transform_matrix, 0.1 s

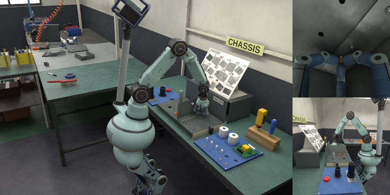R 437 -83 41, 16 15 -97, -11 98 14, 11, tips 0 -13 132, 12 6 131, -12 6 131. Base. Camera -632 -1295 961, 40 80 -45, 90 -44 0
matrix: -0.981 -0.106 0.163 0.437 -0.081 0.985 0.152 -0.083 -0.176 0.136 -0.975 0.041; gripper: 0.011; thumb: 0.000 -0.013 0.132; index: 0.012 0.006 0.131; middle: -0.012 0.006 0.131
base: 0.000 0.000 0.000

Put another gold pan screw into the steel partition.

matrix: -0.981 -0.106 0.162 0.436 -0.081 0.985 0.152 -0.085 -0.176 0.136 -0.975 0.048; gripper: 0.012; thumb: 0.000 -0.014 0.132; index: 0.013 0.007 0.132; middle: -0.013 0.007 0.132
